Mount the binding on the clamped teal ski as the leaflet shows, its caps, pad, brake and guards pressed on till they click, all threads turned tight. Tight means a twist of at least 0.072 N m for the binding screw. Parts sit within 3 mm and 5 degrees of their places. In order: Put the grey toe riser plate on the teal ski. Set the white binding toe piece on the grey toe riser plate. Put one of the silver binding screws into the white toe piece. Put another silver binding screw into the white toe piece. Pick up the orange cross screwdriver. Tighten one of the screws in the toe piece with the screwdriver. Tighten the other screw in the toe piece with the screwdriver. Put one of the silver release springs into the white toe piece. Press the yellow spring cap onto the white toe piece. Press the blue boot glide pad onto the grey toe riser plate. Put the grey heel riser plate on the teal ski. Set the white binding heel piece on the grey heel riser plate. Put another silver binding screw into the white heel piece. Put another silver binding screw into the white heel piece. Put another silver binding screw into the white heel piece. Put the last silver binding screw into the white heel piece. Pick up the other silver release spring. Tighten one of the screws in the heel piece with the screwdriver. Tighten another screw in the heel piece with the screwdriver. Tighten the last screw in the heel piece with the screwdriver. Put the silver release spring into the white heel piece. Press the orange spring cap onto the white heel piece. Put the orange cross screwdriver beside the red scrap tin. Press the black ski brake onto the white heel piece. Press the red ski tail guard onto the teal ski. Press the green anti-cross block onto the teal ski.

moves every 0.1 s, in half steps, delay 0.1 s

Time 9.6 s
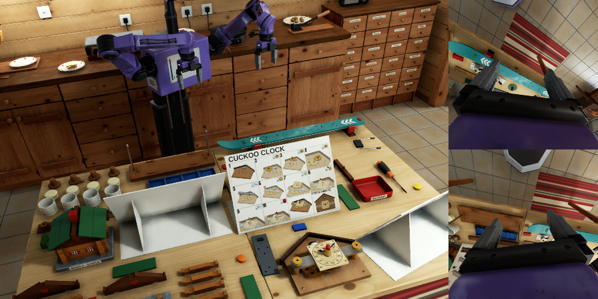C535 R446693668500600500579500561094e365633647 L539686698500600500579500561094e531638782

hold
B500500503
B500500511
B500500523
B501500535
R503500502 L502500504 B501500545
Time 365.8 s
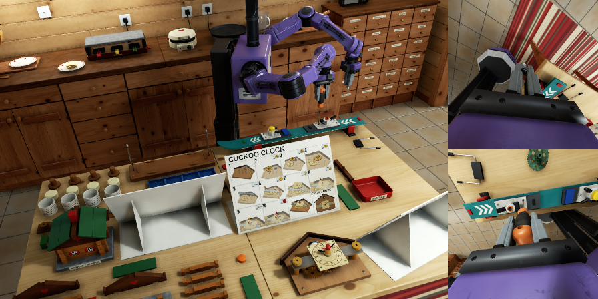C535 R601714656501600497407500462033e558663587 L653731723500600500558500418012e607656787

R503500500500344500500
R503502500500344500500
R503502500500344500500
R502502497500344500500
R504502498500344500500
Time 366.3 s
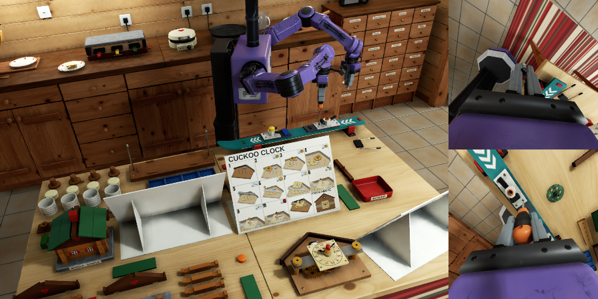C535 R601715655503600499492499400033e556661586 L653731723500600500558500418012e607656787

R504502498500344500500
R506502499500344500500e483496492
R506502499500344500500
R506502499500344500500
R504502501500344500500
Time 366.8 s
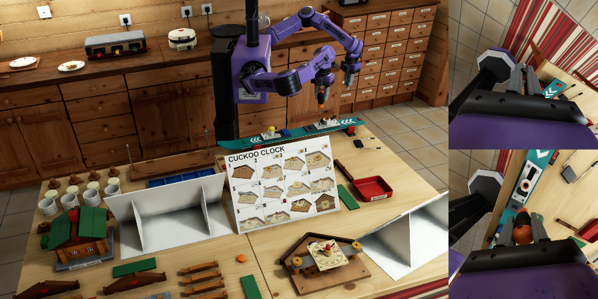C535 R601715655502600502591499459033e554659586 L653731723500600500558500418012e607656787

R504500501500348500500
R504502501500376500500
R503502500502408501500
R503502500500432500500
R503502500500444500500
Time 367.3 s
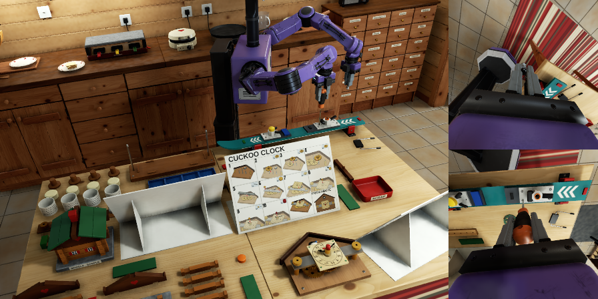C535 R602715655500600503590499543033e554658586 L653731723500600500558500418012e607656787

R502502501500448500500
R503502502500442500500
R503502502500416500500e496496499
R504502501500392500500
R503502500499410502500
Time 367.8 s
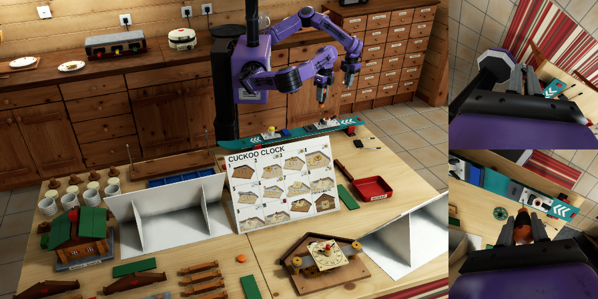C535 R602714655499600503563499577033e555657587 L653731723500600500558500418012e607656787

R503502500499446502500
hold
hold
hold
hold
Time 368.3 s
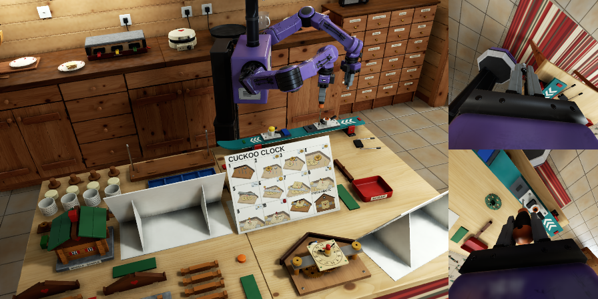C535 R602714655497600501528499596033e556656588 L653731723500600500558500418012e607656787

R503504500
R503508500
R503512500
R503516500500508500500
R503514500500548500500
R503510500502596501500
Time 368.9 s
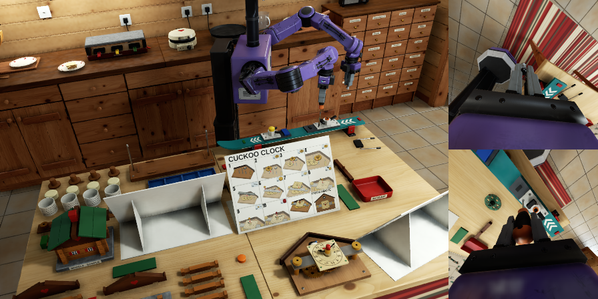C535 R602716655498600501535499594033e556657587 L653731723500600500558500418012e607656787

R501506498502634501500
R501506498503650500500
R501506498503656500500e482518487
R503506500502656501500
R503506500502658501500
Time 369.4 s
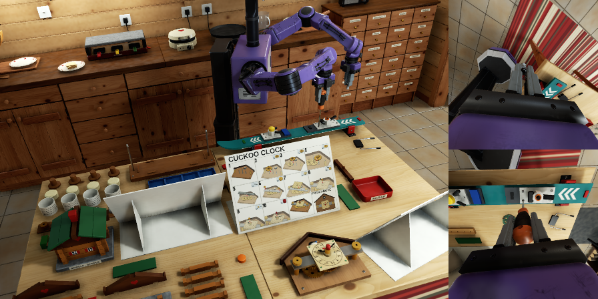C535 R601716655500600503598499520033e554659586 L653731723500600500558500418012e607656787

R503506500502658501500
R502508501500658500500
R502508501500656500500
R502508501500656500500e495512494
R502508501501658498500e496516492
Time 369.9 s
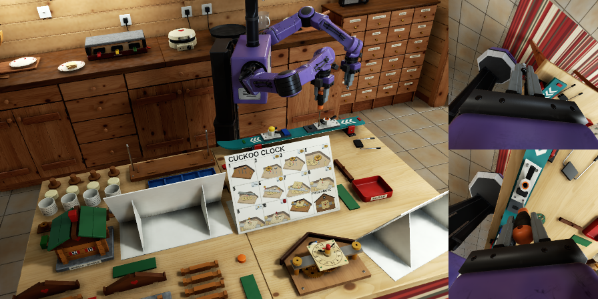C535 R601716655503600501569499428033e554660585 L653731723500600500558500418012e607656787

R503508500501658498500
R504508501503658500500
R504508501502658501500
R506508502500658500500
R506508502500658500500
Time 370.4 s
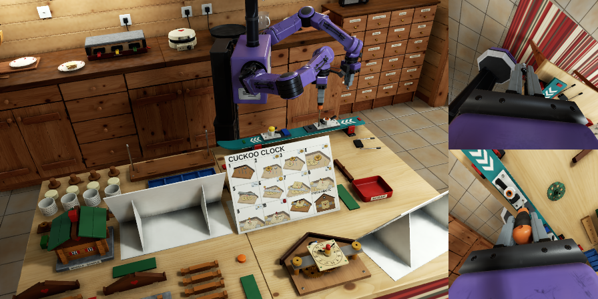C535 R601716655503600499465500406033e556663586 L653731723500600500558500418012e607656787

R506508502500658500500
R504508501500658500500
R506506499500658500500
R506504499502658501500
R506500499502648501500e498518493
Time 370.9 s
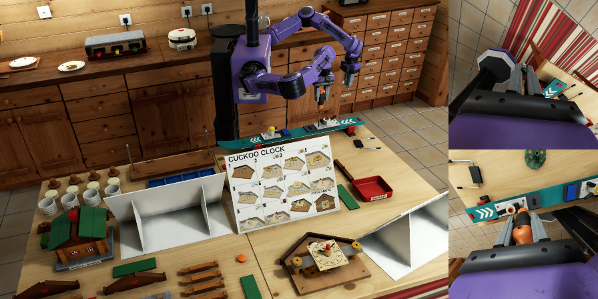C535 R601716656500600497400500491033e559664587 L653731723500600500558500418012e607656787

R506494499500606500500
R503490500500550500500
R502490501500472500500
R500496500500408500500
R500500500500368500500
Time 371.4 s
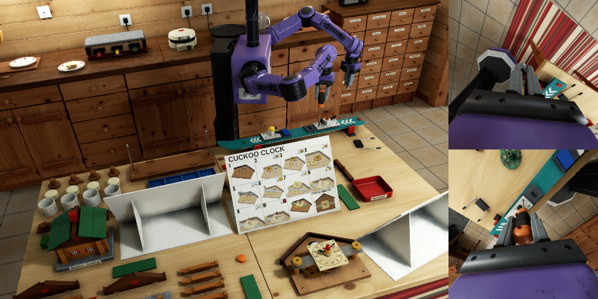C535 R601715656499600497403499526033e559665587 L653731723500600500558500418012e607656787

R503500500500350500500
R501502498500346500500
R501502498500344500500
R501502498500346500500
R503502500501344498500
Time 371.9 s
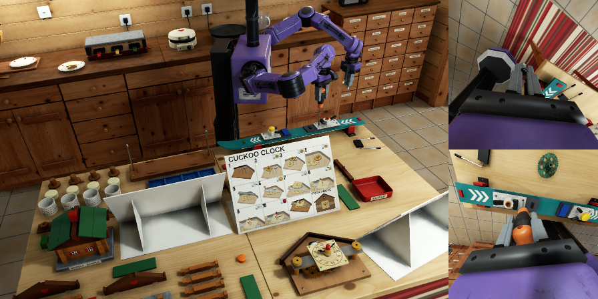C535 R601715656502600497425500434033e558663586 L653731723500600500558500418012e607656787

R501502498500344500500e479494492
R504502498500344500500
R504502498500344500500
R504502498501344498500
R504500498501344498500
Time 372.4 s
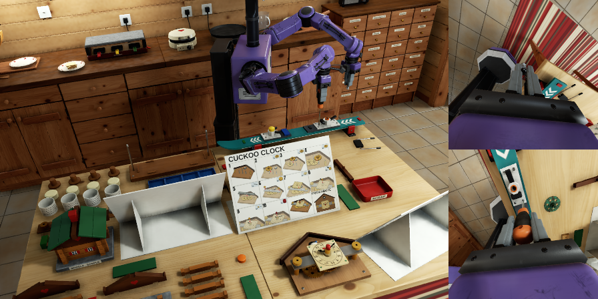C535 R601715655503600500526499403033e555661586 L653731723500600500558500418012e607656787

R504502498500344500500
R506502499500344500500
R504502501500344500500e490494497
R504502501500344500500
R504500501500344500500
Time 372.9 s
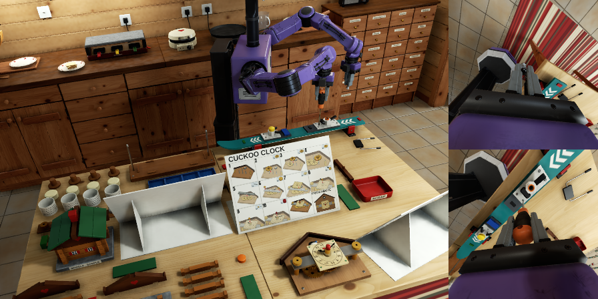C535 R601715655501600503598499481033e554660585 L653731723500600500558500418012e607656787

R504500501500344500500
R504502501500344500500
R504502501500342500500
R504502501500350500500
R504502501500392500500
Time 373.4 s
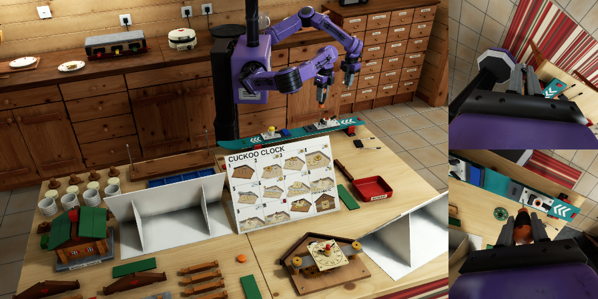C535 R602715655498600502551499586033e555657587 L653731723500600500558500418012e607656787

hold
hold
R503502500500494500500
hold
hold
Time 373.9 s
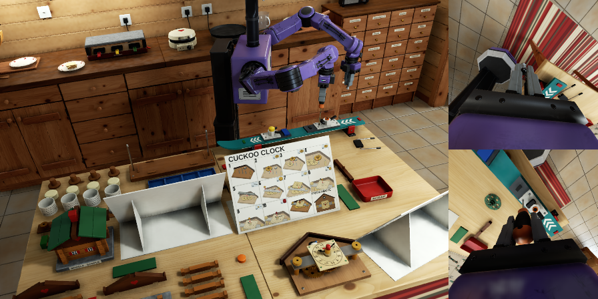C535 R602715655497600502528499596033e555656588 L653731723500600500558500418012e607656787

hold
R502504501
R500508500
R500514500
R503516500500508500500
R503514500500548500500e491514488
R503508500502594501500
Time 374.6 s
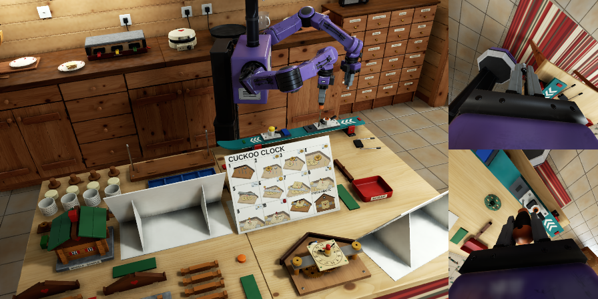C535 R602716655498600502531499595033e555657587 L653731723500600500558500418012e607656787

R503506500502630501500
R502506497502640501500
R501506498502620501500
R503506500502590501500
R503506500500568500500
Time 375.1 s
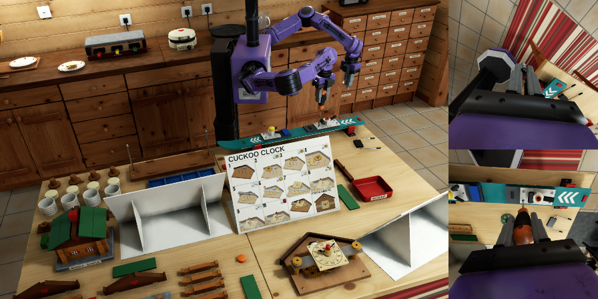C535 R601716655500600503591499541033e555659586 L653731723500600500558500418012e607656787

R503506500502556501500
R503506500502552501500
R503506500502556501500
R502506501500584500500
R502506501500616500500
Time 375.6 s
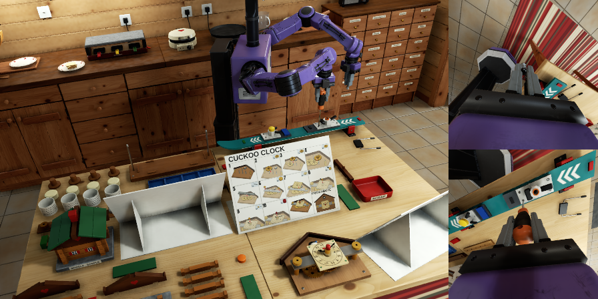C535 R601716655501600503600499501033e554660585 L653731723500600500558500418012e607656787

R502506501500640500500e490514490
R502506501503650500500
R503506500503652500500
R503508500503648500500
R503508500500622500500
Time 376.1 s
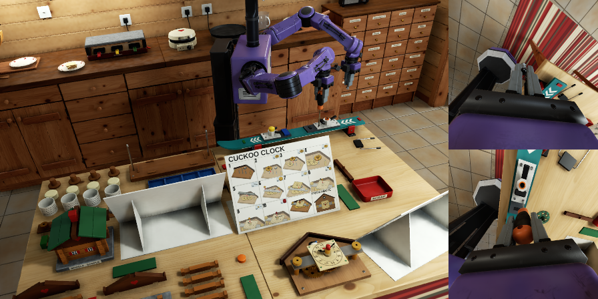C535 R601716655503600501556499417033e555662585 L653731723500600500558500418012e607656787

R503502500500476500500
hold
L504504498
hold
hold
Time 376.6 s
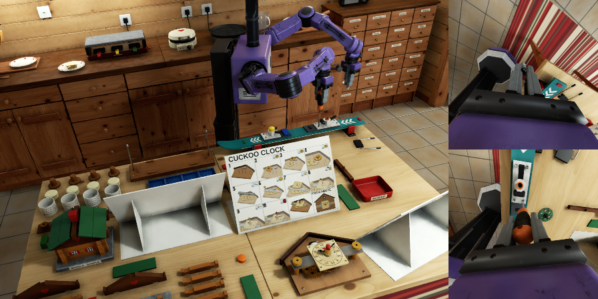C535 R601716655503600502555500416033e555662585 L653731723500600500558500418012e607656787

hold
R504506501499522502500
R504508501499542502500
R504508501500542500500
R504508501500526500500
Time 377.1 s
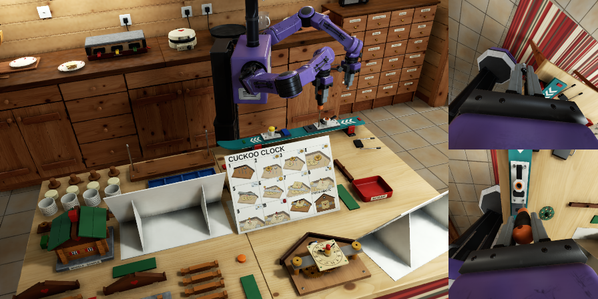C535 R601716655503600501545499411033e555661585 L653731723500600500558500418012e607656787

hold
hold
R504508498
hold
R504508498500514500500
R504508498500536500500
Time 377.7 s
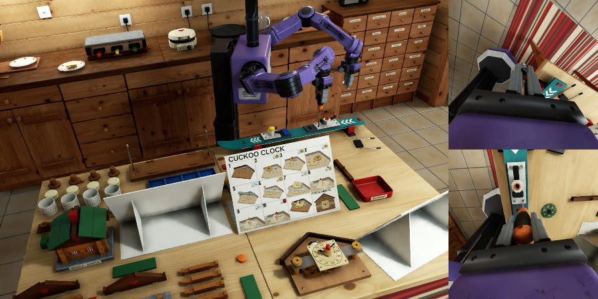C535 R601716655503600500538499408033e555661585 L653731723500600500558500418012e607656787

R503508500500544500500
R503508500500534500500
hold
hold
hold
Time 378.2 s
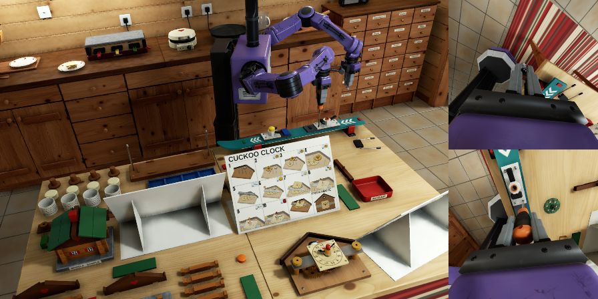C535 R601716655503600500519499402033e555662586 L653731723500600500558500418012e607656787

hold
R504504498500494500500
R504498498500488500500
R504488498500488500500
R504478501500488500500
R504480505498466499500
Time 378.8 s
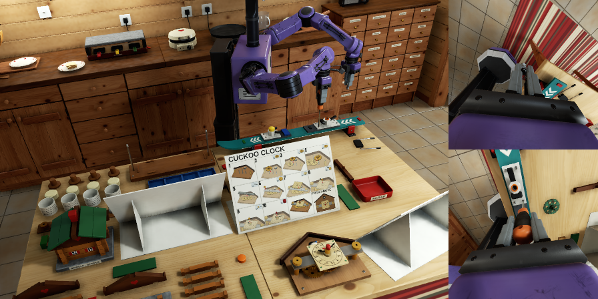C535 R601716655503600500523499403033e555661585 L653731723500600500558500418012e607656787

R501486508500436500500
R502494511500412500500
R502498511502402501500e494496498
R502500511500400500500e496498499
R502498511500398500500
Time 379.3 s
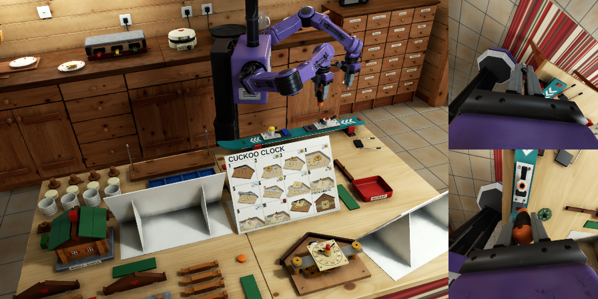C535 R601713657503600501562499422033e555659586 L653731723500600500558500418012e607656787

R502498511500398500500
R502496511502398501500
R502498511502398501500
R502498511500398500500
R500500510500398500500
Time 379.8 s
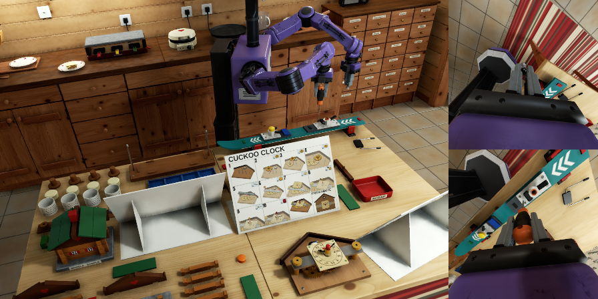C535 R601712659502600503599499483033e556658587 L653731723500600500558500418012e607656787

R500498510500398500500
R502498511500398500500
R502500511500398500500
R502502511500398500500
R500504510500398500500
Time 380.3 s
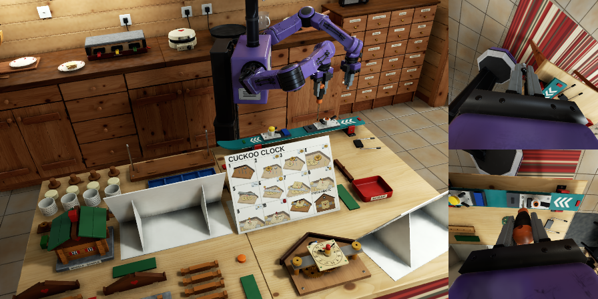C535 R600711661499600503584499554033e558656589 L653731723500600500558500418012e607656787

R501506508500402503500
R502510507499410502500
R502510504500436500500
hold
hold
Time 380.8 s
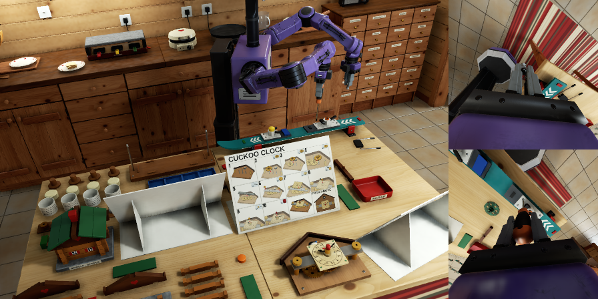C535 R600712663497600501534500594033e560654591 L653731723500600500558500418012e607656787

hold
hold
hold
R503510500
R503516500
R501522498
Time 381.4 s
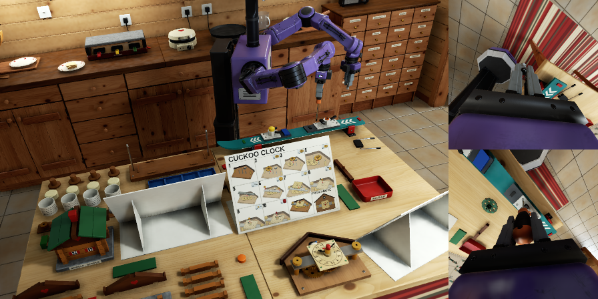C535 R600713663498600502529499596033e560654591 L653731723500600500558500418012e607656787

R503522500500508500500e496512492
R503518500500548500500
R503512500500596500500
R504510498500632500500
R504510498500650500500
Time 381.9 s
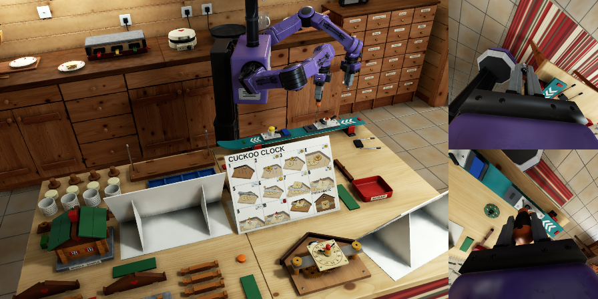C535 R600715663498600502557499582033e560657590 L653731723500600500558500418012e607656787

R502510497500656500500
R501510498500658500500
R501510498500658500500e490514487
R503510500500658500500
R503510500500658500500
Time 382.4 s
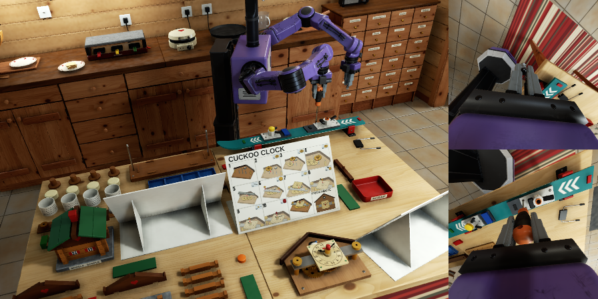C535 R599715663501600503600499497033e559659589 L653731723500600500558500418012e607656787

R503510500500658500500
R503510500500658500500
R503510500500658500500
R504510501500658500500
R503510502498658499500e507510500
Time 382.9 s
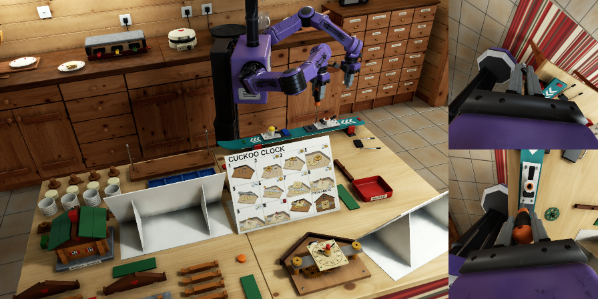C535 R599715663503600501541500409033e560660589 L653731723500600500558500418012e607656787

R503510502497658500500
R504510501500658500500
R506510499500658500500
R506510499500658500500
R506508499499656502500
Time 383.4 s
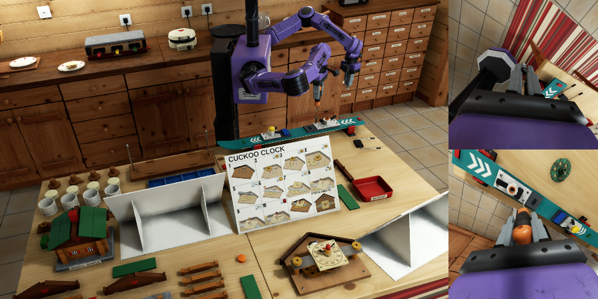C535 R599716663502600498435500424033e562662590 L653731723500600500558500418012e607656787

R504508501499656502500
R504506501499658502500
R506502499499650502500
R506496499500608500500e500510497
R503490500500550500500
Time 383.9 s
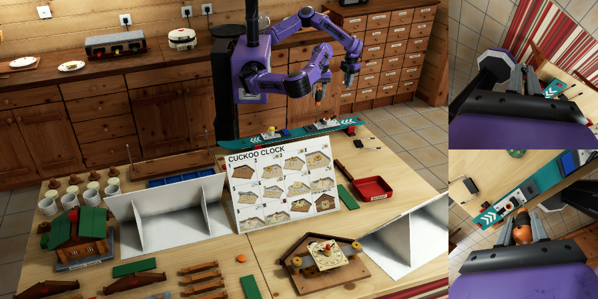C535 R599716664498600497403499524033e565665590 L653731723500600500558500418012e607656787

R503490500500472500500
R500494500500408500500
R500500500500368500500
R500502500500350500500
R501502498500346500500
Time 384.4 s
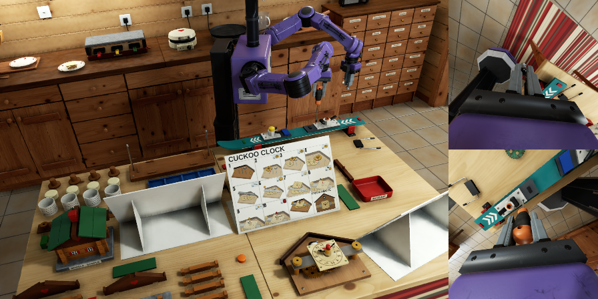C535 R599714663499600497400499496033e564663590 L653731723500600500558500418012e607656787

R501502498500344500500
R501502498500344500500
R503502500500344500500e482490491
R504500498500344500500
R504502498502344501500
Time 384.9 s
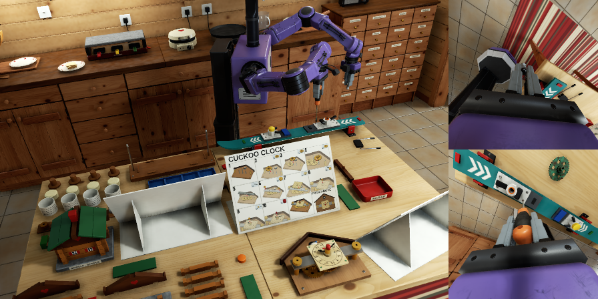C535 R599714663503600498460499408033e561661590 L653731723500600500558500418012e607656787

R504502498502344501500
R504502498502344501500
R504502498500344500500
R503502500500344500500
R504500501501344498500e488498493
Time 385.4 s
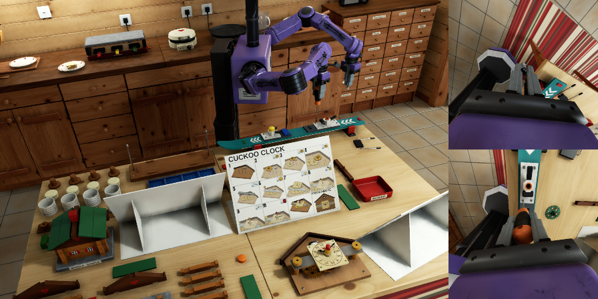C535 R599714663503600501556499417033e560659589 L653731723500600500558500418012e607656787

R504502501502344501500
R506502499502344501500
R506502499502344501500
R504502501500344500500
R503502502500344500500
